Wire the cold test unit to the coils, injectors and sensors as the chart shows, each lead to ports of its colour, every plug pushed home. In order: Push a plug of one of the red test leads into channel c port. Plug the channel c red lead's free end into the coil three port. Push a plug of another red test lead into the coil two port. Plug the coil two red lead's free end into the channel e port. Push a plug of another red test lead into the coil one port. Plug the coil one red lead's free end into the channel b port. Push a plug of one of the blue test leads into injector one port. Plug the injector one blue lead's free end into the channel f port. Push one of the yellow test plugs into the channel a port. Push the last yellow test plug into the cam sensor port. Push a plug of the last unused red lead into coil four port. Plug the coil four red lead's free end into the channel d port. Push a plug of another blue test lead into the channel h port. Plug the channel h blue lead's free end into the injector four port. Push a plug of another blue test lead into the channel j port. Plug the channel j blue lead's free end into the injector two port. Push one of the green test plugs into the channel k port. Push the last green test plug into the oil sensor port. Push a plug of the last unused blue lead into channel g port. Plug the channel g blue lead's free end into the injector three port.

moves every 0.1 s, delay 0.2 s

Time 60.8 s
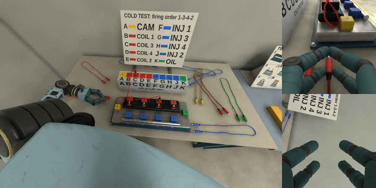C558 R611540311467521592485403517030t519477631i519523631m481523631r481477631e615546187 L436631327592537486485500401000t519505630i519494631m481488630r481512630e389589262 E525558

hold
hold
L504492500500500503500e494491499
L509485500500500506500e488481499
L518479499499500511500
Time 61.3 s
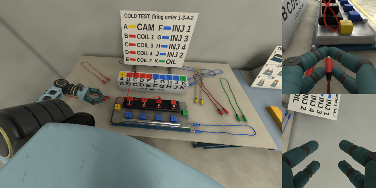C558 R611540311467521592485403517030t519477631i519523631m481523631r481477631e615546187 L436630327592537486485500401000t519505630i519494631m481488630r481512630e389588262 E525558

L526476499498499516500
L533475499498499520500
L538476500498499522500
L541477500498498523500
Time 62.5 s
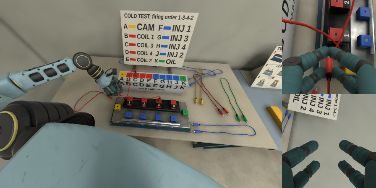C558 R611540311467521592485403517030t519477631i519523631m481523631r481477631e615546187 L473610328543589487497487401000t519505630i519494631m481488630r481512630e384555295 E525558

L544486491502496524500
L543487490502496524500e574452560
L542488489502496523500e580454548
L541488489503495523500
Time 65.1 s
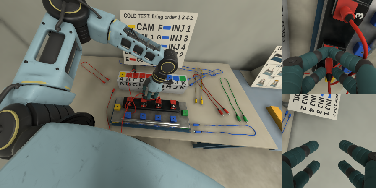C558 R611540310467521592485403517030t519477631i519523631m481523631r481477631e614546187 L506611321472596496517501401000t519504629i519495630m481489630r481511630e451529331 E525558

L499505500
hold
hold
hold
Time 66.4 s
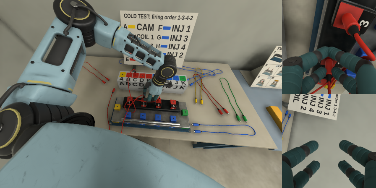C558 R611540311467521592485403517030t519477631i519523631m481523631r481477631e614546187 L507616321471596496517501401000t519504629i519495630m481489629r481511629e454532333 E525558

L497501500
L497496500
L497496500
L498496499
hold
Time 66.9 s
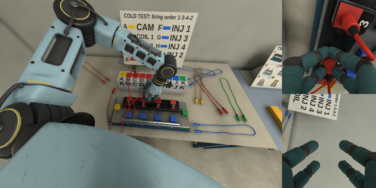C558 R611540311467521592485403517030t519477631i519523631m481523631r481477631e614546187 L507616321472596495517500401000t519504629i519495630m481489630r481511630e453532332 E525558

hold
hold
hold
hold
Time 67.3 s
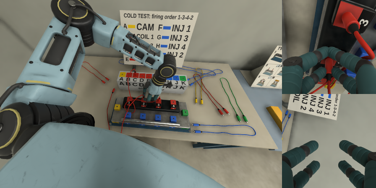C558 R611540310467521592485403517030t519477631i519523631m481523631r481477631e614546186 L507616320473596496517500401000t519504629i519495630m481489630r481511630e452532332 E525558

Lt500478485i500535471m500535475r500465475
Lt500493495i500517488m500519490r500481490
Lt500512501i500492499m500497500r500503500
Lt500519502i500482501m500488501r500512501
Lm500487501r500513501
hold
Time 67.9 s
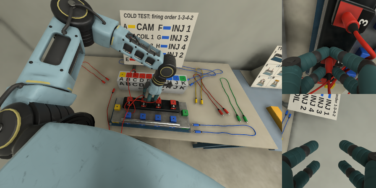C558 R611540310467521592485403517030t519477631i519523631m481523631r481477631e614546186 L507615321473596496517500401007t519513630i519490629m481485630r481515630e452531332 E525558

Lm500496500r500504500
Lt500501500
L501494500m500501500r500499500
L506484501
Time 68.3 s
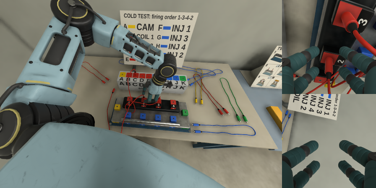C558 R611540310467521592485403517030t519477631i519523631m481523631r481477631e614546187 L507615321472596496517500401029t519523631i519477631m481476631r481524631e453531332 E525558

L510469502
L512456503501499500500e503481493
L507450506502498499500e497477492
L499452511504496498500e488477492
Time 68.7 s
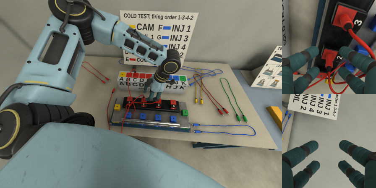C558 R611540310467521592485403517030t519477631i519523631m481523631r481477631e614546186 L510607321472596496517501402030t519523631i519477631m481477631r481523631e453528331 E525558

L489461520507492495500
L481474529511489493500
L476484536513487491500
L473491539515486490500
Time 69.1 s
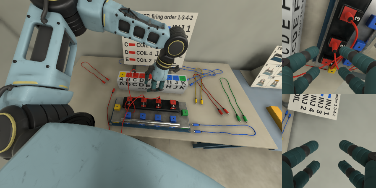C558 R611540310467521592485403517030t519477631i519523631m481523631r481477631e614546187 L508593328477597501525507403030t519523631i519477631m481477631r481523631e446521329 E525558

L472493540516486489500
L470494539517486488500e456500491
L469495538518487487500e454502488
L468495536518488487500
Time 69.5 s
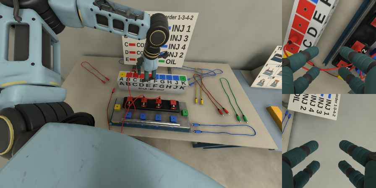C558 R611540310467521592485403517030t519477631i519523631m481523631r481477631e614546186 L500590341489598515542519411030t519523631i519477631m481477631r481523631e431521327 E525558

L467495535517490486500
L466495534517491485500
L465497532517492484500e446533481
L463500530517492483500
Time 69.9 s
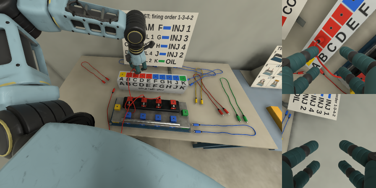C558 R611540310467521592485403517030t519477631i519523631m481523631r481477631e614546187 L490588354502594534557527422030t519523631i519477631m481477631r481523631e414524322 E525558

L460505529516493482500
L457512527516495481500
L455520523515496481500
L452527518515498480500
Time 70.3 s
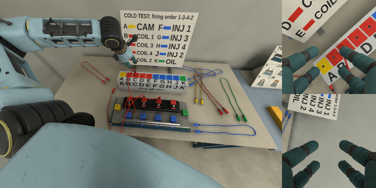C558 R611540310467521592485403517030t519477631i519523631m481523631r481477631e614546187 L478589365518584551569527432030t519523631i519477631m481477631r481523631e396539312 E525558

L450531511514499480500e463565427
L450534502513500479500e472563416
L454534490512501479500e483555410
L458534478512502478500
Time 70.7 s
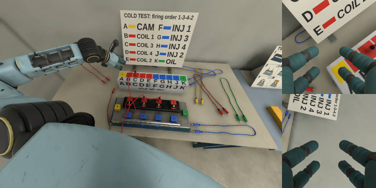C558 R611540311467521592485403517030t519477631i519523631m481523631r481477631e615546187 L463599371535569563575519437030t519523631i519477631m481477631r481523631e382561289 E525558

L466534468511503479500
L476533462510504480500
L484534461508504482500
L490538465507502485500e490443514
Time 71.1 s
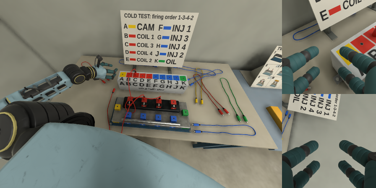C558 R611540311467521592485403517030t519477631i519523631m481523631r481477631e615546187 L452610362553550569576508435030t519523631i519477631m481477631r481523631e380568262 E525558

L495542473505501488500
L499542483e499483542
L500534490501501496500e501494537
L500521495e502499525
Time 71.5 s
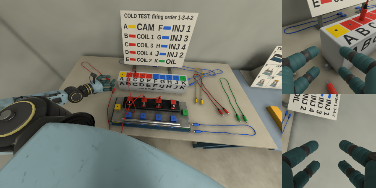C558 R611540311467521592485403517030t519477631i519523631m481523631r481477631e615546187 L449625352562536570575501434030t519523631i519477631m481477631r481523631e377554269 E525558

Le501500511
hold
hold
hold
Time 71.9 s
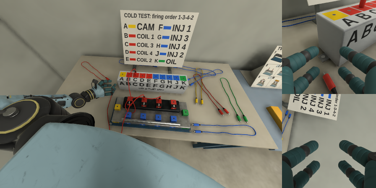C558 R611540311467521592485403517030t519477631i519523631m481523631r481477631e615546187 L449628351562535570575500433030t519523631i519477631m481477631r481523631e378554275 E525558

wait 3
L501499499
hold
hold
L500500500
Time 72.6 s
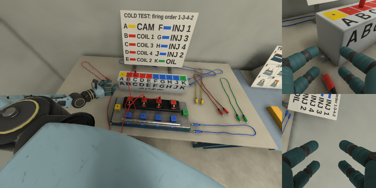C558 R611540311467521592485403517030t519477631i519523631m481523631r481477631e615546187 L450628351562536570575500433030t519523631i519477631m481477631r481523631e378554275 E525558

hold
hold
L498508497499501501500t500498500i500502500m500502500r500498500
L497516494t500494498i500509498m500508498r500492498e502497517
L497522494498501501500t500498500i500502500m500502500r500498500e504497525
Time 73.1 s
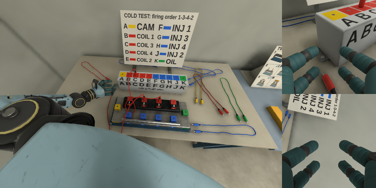C558 R611540311467521592485403517030t519477631i519523631m481523631r481477631e615546187 L450629351562536570575500433030t519523631i519477631m481477631r481523631e378554276 E525558

L497522495499501501500t500492497i500512496m500512496r500488496e506499529
L498517497t500501501i500497501m500498501r500502501e506500525
L499511498t500502501i500497501
hold
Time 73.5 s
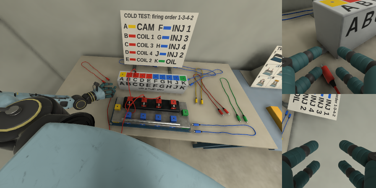C558 R611540311467521592485403517030t519477631i519523631m481523631r481477631e615546187 L449636349563537568574500432016t519517630i519485629m481484629r481516629e380553284 E525558

L500502499
hold
Lm500498501r500502501
Lm500498501
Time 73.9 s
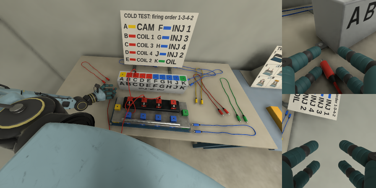C558 R611540311467521592485403517030t519477631i519523631m481523631r481477631e615546187 L449637349563537568573500432024t519520631i519480631m481481631r481519631e380553286 E525558

Lm500497501r500503501
Lt500495500i500505500m500504500r500496500
hold
Lt500495500i500505500m500505500
Lt500495500i500505500m500505500r500495500
Lt500495500i500505500m500505500r500495500
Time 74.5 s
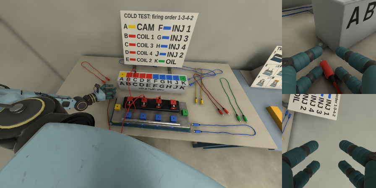C558 R611540311467521592485403517030t519477631i519523631m481523631r481477631e615546187 L449637349563537568574500432014t519515631i519485631m481483631r481517631e380553286 E525558

Lt500495500i500505500m500506500r500495500
Lt500495500i500505500m500506500r500494500
Lt500495500i500505500m500501499r500499500
Lt500495500i500505500m500501499r500500499
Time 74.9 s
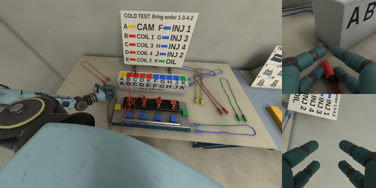C558 R611540311467521592485403517030t519477631i519523631m481523631r481477631e615546187 L449637349563537568574500432004t519510631i519489631m481485632r481515632e380553286 E525558

Lt500496500i500505500
Lt500498498i500504498m500509497r500493497
Lt500494496i500509495m500515495r500486495
L499499499t500490494i500515491m500521491r500480492
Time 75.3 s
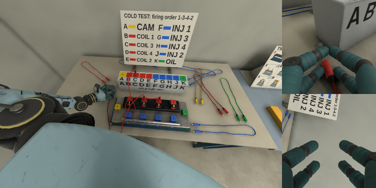C558 R611540311467521592485403517030t519477631i519523631m481523631r481477631e615546187 L449637349563537568574500432000t519506631i519493632m481485632r481515631e380553286 E525558

L500495499t500490495i500515491m500521491r500481492e499496499
L500488499i500515492e497493494
L500480499e496488488
Re499498499 L500479499e497487487
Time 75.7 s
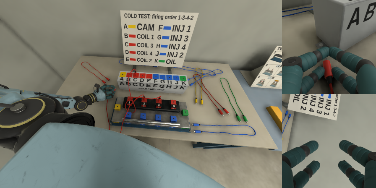C558 R611540311467521592485403517030t519477631i519523631m481523631r481477631e615546187 L449636349563538568574500432000t519505630i519494630m481486631r481511630e380552285 E525558

L500485499
hold
hold
hold
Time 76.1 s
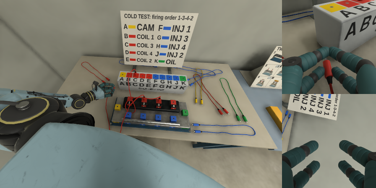C558 R611540311467521592485403517030t519477631i519523631m481523631r481477631e615546187 L449631349563538568574500432000t519505630i519494630m481486631r481511630e379549282 E525558

hold
L499488502499500500500
L499476505497499500500
L501462509494499499500
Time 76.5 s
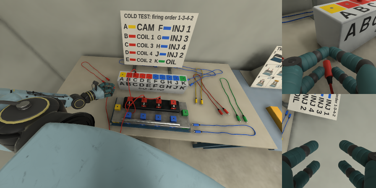C558 R611540311467521592485403517030t519477631i519523631m481523631r481477631e615546187 L449630349563538568573500432000t519505630i519494630m481486631r481511630e379549281 E525558

L504453513492499499500
L509450517488499499500
L513452519485498499500
L519458519482496499500e500501498
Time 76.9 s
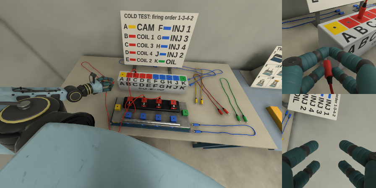C558 R611540311467521592485403517030t519477631i519523631m481523631r481477631e615546187 L450616354562544565574493433000t519505630i519494630m481486631r481511630e378543274 E525558

L524464517480495499500e500513507
L528468514479495499500
L529471511478494500500
L530472508478493500500
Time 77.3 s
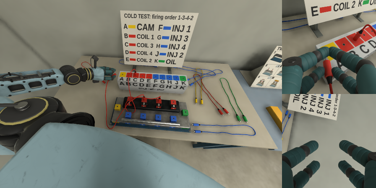C558 R611540311467521592485403517030t519477631i519523631m481523631r481477631e615546187 L458604360560557556577478440000t519505630i519494630m481486631r481511630e378545275 E525558

L531473507478492501500
L531474506478492501500
L531475505479492502500
L530477505479492503500
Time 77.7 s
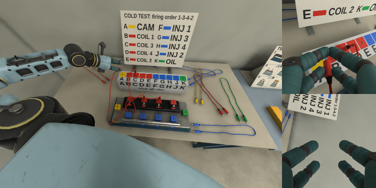C558 R611540311467521592485403517030t519477631i519523631m481523631r481477631e615546187 L468595362555571544582465455000t519505630i519494630m481486631r481511630e381548288 E525558

L529480504479491503500
L529485504479490504500
L529490504480490504500
L528495503480490505500
